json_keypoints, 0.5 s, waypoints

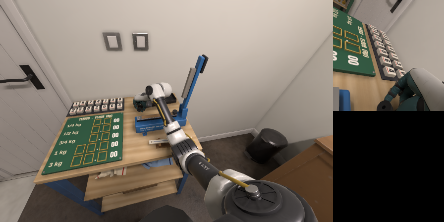R 661 -260 55, 19 11 -97, 81 55 22, 12, tips 15 27 124, 16 65 125, 6 45 63, -10 43 56, -22 42 51. Base. Head -35 37. Camera 112 -53 555, 59 -45 -67, -56 -82 5
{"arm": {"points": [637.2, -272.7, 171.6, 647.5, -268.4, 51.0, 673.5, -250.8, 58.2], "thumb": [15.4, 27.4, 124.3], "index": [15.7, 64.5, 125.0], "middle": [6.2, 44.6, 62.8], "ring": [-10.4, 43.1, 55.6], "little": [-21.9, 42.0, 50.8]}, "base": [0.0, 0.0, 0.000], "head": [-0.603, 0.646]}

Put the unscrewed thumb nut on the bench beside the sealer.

{"arm": {"points": [655.5, -289.6, 164.1, 659.0, -250.4, 50.3, 677.7, -244.7, 54.6], "thumb": [16.3, 41.0, 120.0], "index": [17.5, 52.1, 121.6], "middle": [6.2, 44.1, 63.1], "ring": [-10.1, 42.6, 55.7], "little": [-21.2, 41.1, 51.4]}, "base": [-0.1, 0.1, 0.000]}
